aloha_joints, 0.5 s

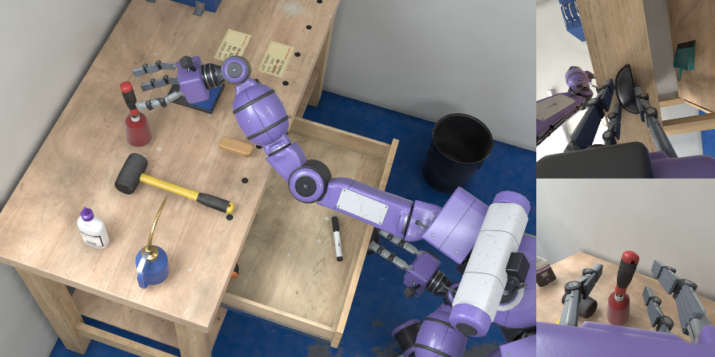R joints 102 69 70 49 13 -74 137, 676 -838 361, 91 -33 -26, -37 -92 -13, 83. L joints 81 9 -105 127 -51 -77 -14, 217 -312 48, 44 -90 1, 0 -1 -100, 33. Torso joints 217. Camera 948 285 1805, -26 -45 -85, -90 44 4
[1.406, 0.154, -1.835, 2.221, -0.885, -1.348, -0.245, 0.25, 1.781, 1.208, 1.229, 0.863, 0.227, -1.299, 2.384, 0.65, 0.217]

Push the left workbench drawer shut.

[1.524, 0.114, -1.664, 2.009, -0.729, -1.166, -0.147, 0.00, 1.711, 1.160, 1.298, 1.205, 0.241, -1.589, 2.422, 0.99, 0.217]
